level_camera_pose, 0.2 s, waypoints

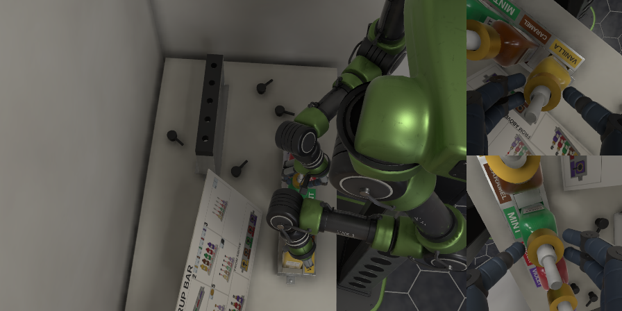R 161 1354 543, -16 99 3, -95 -16 26, 42, tips 0 -30 145, 12 29 147, -12 29 147. L 144 1354 365, 7 98 21, 45 16 -88, 41, tips 0 30 145, 12 -29 147, -12 -29 146. Base. Camera 1548, -1 91 41, 100 1 0
R540838386484599503405484526042t500500500i500500500m500500500 L536839341507598521545516412041t500500500i500500500m500500500 B500500500

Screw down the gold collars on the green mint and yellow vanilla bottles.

R540838386485599504404484525042t500501500 L536839341507598521545516412042
